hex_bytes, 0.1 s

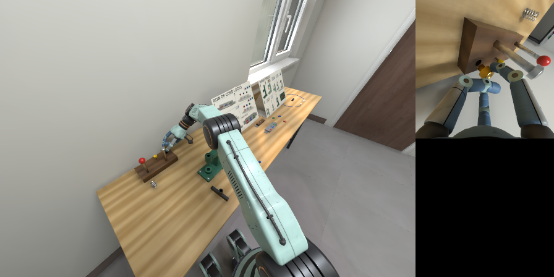R -231 572 551, -62 67 -40, -57 -74 -36, 27, tips 0 21 120, 19 8 151, -20 9 151. Base. Head -35 42. Camera 640, 0 67 74, 100 0 0

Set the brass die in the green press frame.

7F67FE7BE8227808B8EA4800800800800800800800800800800800800800800
